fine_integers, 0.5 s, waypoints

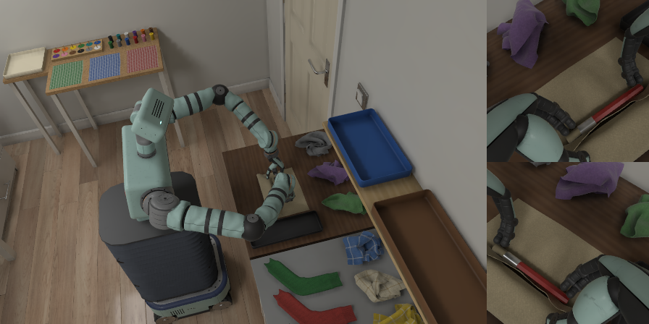R 537 -85 805, -51 28 -81, 85 1 -53, 31, tips 12 17 105, 18 61 105, 4 61 106. L 538 35 805, -50 -28 -82, -85 1 52, 32, tips 13 -17 104, 18 -61 105, 3 -61 105. Base. Camera 284 -1055 2262, 8 64 -76, 97 -22 -9
53729,-8539,80492,-18617,-17254,2531,3142,1243,1689,10461,1772,6119,10528,360,6062,10554,53817,3485,80528,18619,-17342,-2428,3169,1286,-1673,10431,1772,-6107,10506,350,-6096,10526,0,0,0

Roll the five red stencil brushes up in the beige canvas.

53771,-9701,80785,-19503,-19343,1643,2103,1274,2099,10438,1770,5738,10528,362,5850,10531,53726,4715,80733,19482,-19424,-1600,2514,1294,-1964,10492,1770,-5942,10555,353,-5956,10575,4,2,3
